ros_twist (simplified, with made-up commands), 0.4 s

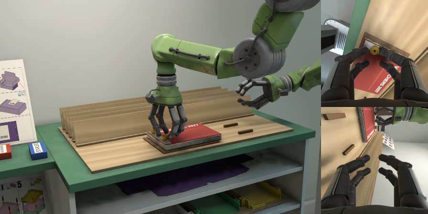R 445 -37 931, 26 94 -21, 1 22 98, 19, tips 18 -17 147, 18 17 147, -18 17 147, -18 -18 147. L 366 302 878, 0 0 -100, 91 41 0, 26, tips 18 21 146, 18 -21 146, -18 -20 146, -18 21 146. Base. Camera -649 799 1257, 88 -41 -25, -43 -90 -3

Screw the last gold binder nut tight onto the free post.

right_twist: {linear: {x: 0.001, y: 0.000, z: 0.000}, angular: {x: 0.00, y: 0.00, z: 0.00}}
right_gripper: {position: 0.019}
right_thumb: {thumb_x: 0.000, thumb_y: 0.000, thumb_z: 0.000}
right_index: {index_x: 0.000, index_y: 0.000, index_z: 0.000}
right_middle: {middle_x: 0.000, middle_y: 0.000, middle_z: 0.000}
right_ring: {ring_x: 0.000, ring_y: 0.000, ring_z: 0.000}
left_twist: {linear: {x: 0.021, y: 0.030, z: 0.000}, angular: {x: 0.00, y: 0.00, z: 2.14}}
left_gripper: {position: 0.026}
left_thumb: {thumb_x: 0.000, thumb_y: 0.000, thumb_z: 0.000}
left_index: {index_x: 0.000, index_y: 0.000, index_z: 0.000}
left_middle: {middle_x: 0.000, middle_y: 0.000, middle_z: 0.000}
left_ring: {ring_x: 0.000, ring_y: 0.000, ring_z: 0.000}
cmd_vel: {linear: {x: 0.000, y: 0.000}, angular: {z: 0.000}}
